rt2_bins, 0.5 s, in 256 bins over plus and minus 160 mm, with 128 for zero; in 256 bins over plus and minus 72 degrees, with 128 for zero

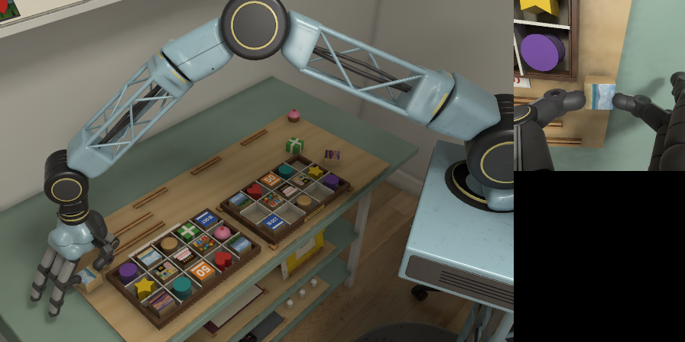R 812 341 45, 1 4 -100, 30 95 4, 34, tips 0 -30 157, 30 104 172, 0 27 160, -30 109 169. Base. Camera 170 917 987, 30 -72 -63, -92 -40 2

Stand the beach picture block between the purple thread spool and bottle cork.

0 112 107 166 128 128 127 223 128 127 129 128 133 125 128 130 129 128 129 127 128 128 128
